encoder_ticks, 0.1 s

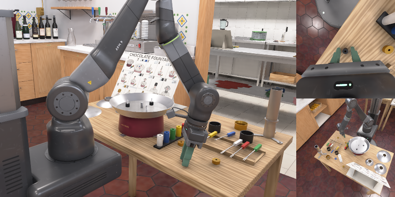R joints 38 43 104 2 44 7, 313 -274 776, -14 15 -98, 74 68 0, 32. Torso joints 399. Base. Camera -366 -697 1219, 72 63 -29, 67 -75 3
2483,2542,3227,2076,2553,2131,32,399,0,0,2048

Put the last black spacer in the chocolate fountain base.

2483,2543,3227,2076,2553,2131,0,399,0,0,2048
